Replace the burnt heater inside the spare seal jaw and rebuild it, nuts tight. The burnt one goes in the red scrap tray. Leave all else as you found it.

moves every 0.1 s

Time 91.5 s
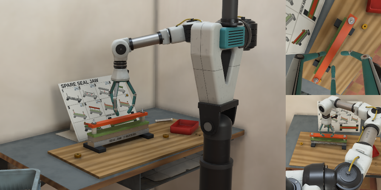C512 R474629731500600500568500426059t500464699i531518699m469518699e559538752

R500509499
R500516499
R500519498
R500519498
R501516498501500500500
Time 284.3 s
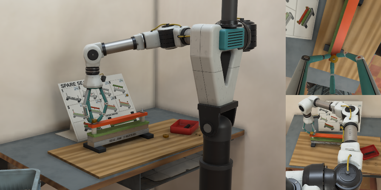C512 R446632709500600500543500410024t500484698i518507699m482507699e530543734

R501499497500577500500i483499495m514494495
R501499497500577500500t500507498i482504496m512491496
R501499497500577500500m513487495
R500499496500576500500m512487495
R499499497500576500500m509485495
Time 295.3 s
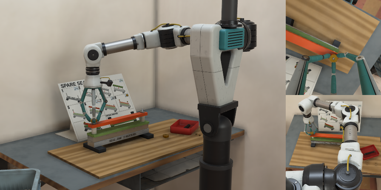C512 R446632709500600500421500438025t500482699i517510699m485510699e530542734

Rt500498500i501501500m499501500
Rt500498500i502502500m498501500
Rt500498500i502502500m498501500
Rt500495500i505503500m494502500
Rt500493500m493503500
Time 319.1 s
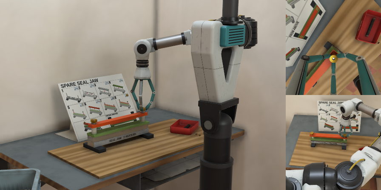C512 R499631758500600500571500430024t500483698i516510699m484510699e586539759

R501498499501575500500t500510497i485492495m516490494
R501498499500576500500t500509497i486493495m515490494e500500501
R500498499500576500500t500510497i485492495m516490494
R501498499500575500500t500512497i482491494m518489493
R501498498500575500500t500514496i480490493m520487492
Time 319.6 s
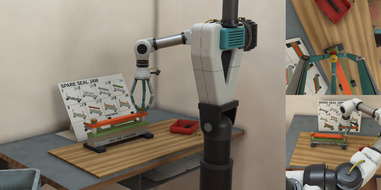C512 R499631758500600500476500403024t500483698i517510699m485510699e586539759

R501498498500575500500t500511497i483492494m516489494
R501498498500575500500t500508498i486494495m513490495
R500498498500573500500t500507498i488495496m511492496e501498500
R500498498500559500500t500503499i496498499m504498499
R500498498500542500500t500500499i501500500m500501500
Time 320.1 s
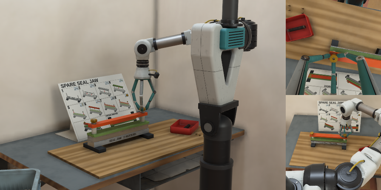C512 R499631758500600500406500467025t500482699i517510699m484510699e586539759

R500499498500524500500t500499500i501501500m499501500
Rt500499500i501502500m498500500
Rt500498500i501502500m498500500
Rt500497500i502501500m497501500
hold
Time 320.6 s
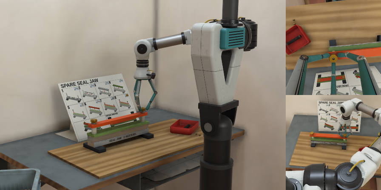C512 R499631758500600500401500488032t500478699i520512699m481512699e586539759

Rt500498500m498501500
R500498499500488500500t500498500i501500500m498500500
R500498499500466500500
R500498499500445500500t500499501m499500500
R500499498500431500500
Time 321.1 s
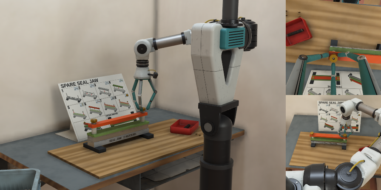C512 R499631758500600500405500469036t500476699i521512699m479512700e586539759

R500499498500427500500
R500499499501425500500e502498500
R500498499501425500500
R500498499500425500500
R500498498500425500500
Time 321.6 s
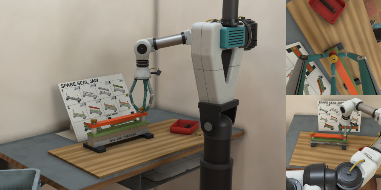C512 R499631758500600500485500401036t500475700i521512699m479512700e586539759

R500499498500425500500
R500499498500425500500
R500499498500425500500e499499500
R500499498500425500500
R500498498500425500500
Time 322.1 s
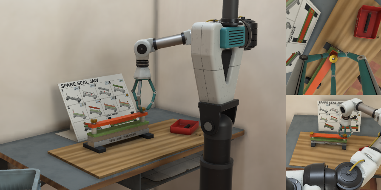C512 R499631758500600500577500436036t500475700i521512699m479512700e586539759

R500498498500425500500
R500498498500425500500
R500499498500425500500
R500499498500425500500e501500500
R500499498500424500500
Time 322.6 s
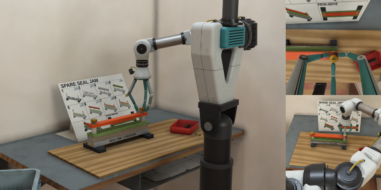C512 R499631758500600500594500533036t500475700i521512699m479512700e586539759

R501499498500424500500
R500498499500425500500
R501498499500425500500e502500500
R501498499500425500500
R501499498500425500500
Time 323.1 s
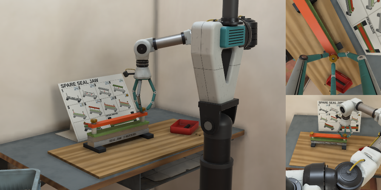C512 R499631758500600500520499598036t500475700i521512699m479512700e586539759

R500499498500425500500
R500499498500425500500e500500500
R500499499500425500500
R501499499500425500500
R501499499500433500500t500506500i496498500m504498500
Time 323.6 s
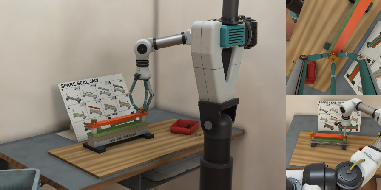C512 R499631758500600500426500567036t500475700i521512699m479512700e586539759

R501499499500449500500
R500499498500467500500i496498500m504497500
R500498498t500504499i496498499m505497499
Rt500509497i490494497m510494497
Rt500512496i487491495m514493495
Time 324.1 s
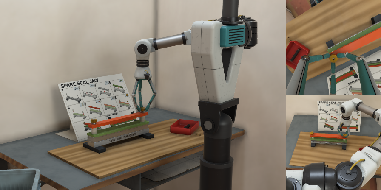C512 R499631758500600500403500526026t500481700i517511699m483509700e587539759

Rt500510496i489492495m513494495
Ri489492496
Rt500510497i488491496m513493495
Rt500511497i487491495m514493495
Rt500512497i486490495m515492495
Rm515492494
R500497498t500513496i485490494m516492494
Ri485489494
Rm517492494
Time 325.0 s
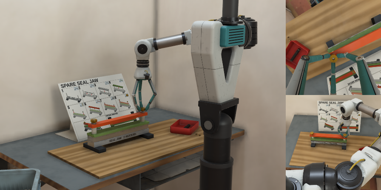C512 R499631758500600500403500525024t500482699i516510699m484509699e587539759

Ri484489494
Rt500514495i484489493m517491493
R500497498500503500500i483488493m518490493
R500497498500523500500
R500497498500545500500i482488493m519490493
R500497498500563500500t500515495m519489492
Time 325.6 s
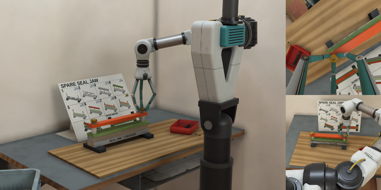C512 R499631758500600500410500543024t500482699i517509699m485510699e587539759

R500497498500571500500
R499497498500574500500
R499497498500575500500i480490492m517488492e499499500
R499497498500575500500
R499497498500575500500
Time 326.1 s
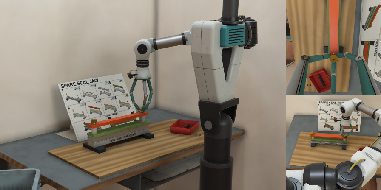C512 R499631758500600500487500599024t500482699i516509699m485509699e586539759

R499497499500575500500
R500497499500575500500
R500497499501576500500
R500497499501576500500e500501500
R500497499501576500500
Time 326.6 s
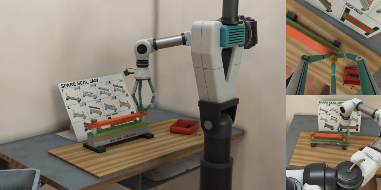C512 R499631758500600500579500562024t500482699i516509699m484509699e586540759

R500497499500575500500
R500497499500575500500e501500500
R500497499500575500500
R500497499500575500500
R500497499500575500500
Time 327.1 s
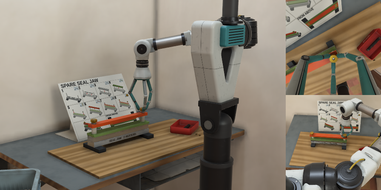C512 R499631758500600500593500464024t500483698i516510699m484509699e586540759

R501497499500575500500i481488492m519487492
R501497499501575500500e500500500
R501497499501575500500
R501497499501575500500
R501497498500575500500
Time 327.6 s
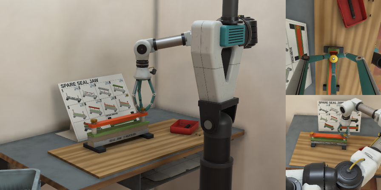C512 R499631758500600500518500402024t500483698i516510699m484509699e587541759

R501497498500576500500e500501500
R500497498500576500500
R500497498500576500500
R500497498500575500500
R501497498500572500500t500511497i485492495m514490495e501501500
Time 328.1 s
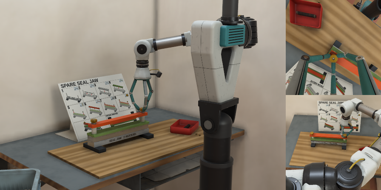C512 R499631758500600500431500427024t500482699i516509699m484509699e587541759

R501497498500559500500t500504499i495497498m505497498
R500497498501542500500t500499500i501500500m499500500
R500498498501524500500t500499500i501501500m499500500
R500498498t500498500i501501500m498500500
R500499498500504500500t500498500i501501500m498501500
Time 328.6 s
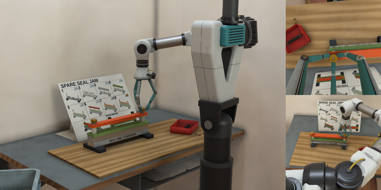C512 R499631758500600501401500486028t500480699i519510699m483510699e587541759

Rt500498500i502502500m498501500
Rt500498500m498501500
Rt500498500m498501500
Rt500498500
Ri501500500m499501500
hold
R501500498t500499500m499500500
hold
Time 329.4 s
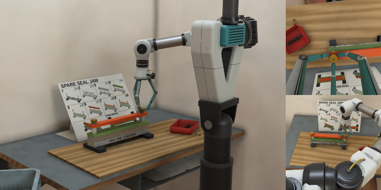C512 R499631758500600500401500487036t500476699i521512699m479512699e587541759

hold
R500499499
hold
hold
R500498499500477500500
R500498498500454500500
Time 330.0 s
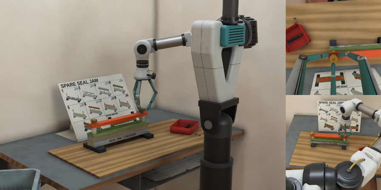C512 R499632758500600500401500483037t500475699i521512699m478512699e587542759

R500498499500435500500
R500499498500428500500e500499500
R500499499500426500500
R500499499500425500500
R500498499500425500500
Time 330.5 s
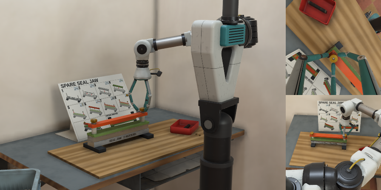C512 R499632758500600500465500406037t500475699i521512699m478512699e587541759

R500498498500425500500e500499500
R500498498500425500500
R500499498500425500500
R500499498500425500500
R500499498500425500500e502497501
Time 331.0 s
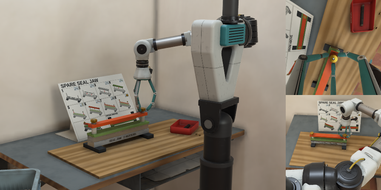C512 R499631758500600500554500416037t500475699i521512699m478512699e586541759

R500498498500425500500
R500498498500425500500
R500498498500425500500
R500499498500425500500
R501499498500425500500
